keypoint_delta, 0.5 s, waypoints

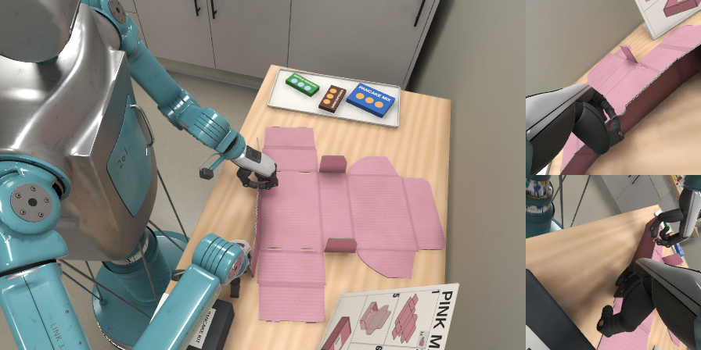R -51 815 306, 12 95 -28, 16 26 95, 28, tips 16 17 106, 16 77 108, 6 44 75. L -11 790 531, 0 100 0, -100 0 6, 0, tips 18 -37 107, 20 -52 107, 6 -44 74. Base. Camera 848, 0 81 58, 100 0 0

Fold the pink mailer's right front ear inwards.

R570513482487500497489502505t500500500i500500500m500500500 L506509500495501500504501499t502484489i503516489m500500495 B500500500
